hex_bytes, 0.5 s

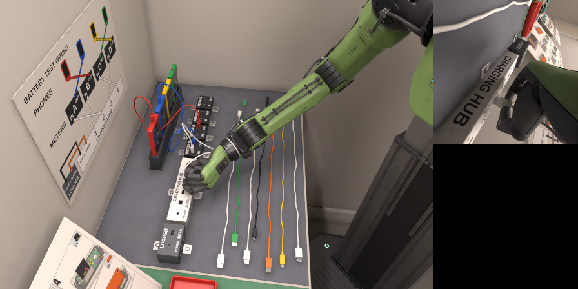R -94 770 603, -93 34 13, -11 10 -99, 4, tips 17 33 107, 18 59 108, 6 45 62, -10 43 56. Base. Camera 824, 0 73 69, 100 0 0

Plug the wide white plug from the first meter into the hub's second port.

8437EC7F8800800800FFF800800800800800800800800800800800800800800800
